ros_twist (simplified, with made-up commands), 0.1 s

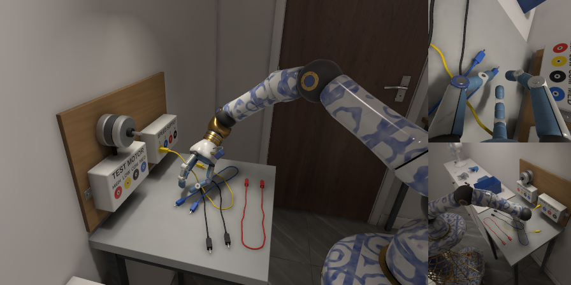R 639 39 55, 5 75 -66, 88 28 39, 25, tips 0 -21 146, 18 10 147, -18 11 146. Camera 205 516 505, 52 -74 -43, -81 -58 2

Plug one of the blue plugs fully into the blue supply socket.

twist: {linear: {x: 0.000, y: -0.010, z: -0.046}, angular: {x: 0.00, y: 0.00, z: 0.00}}
gripper: {position: 0.025}
thumb: {thumb_x: 0.000, thumb_y: 0.000, thumb_z: 0.000}
index: {index_x: 0.000, index_y: 0.000, index_z: 0.000}
middle: {middle_x: 0.000, middle_y: 0.000, middle_z: 0.000}
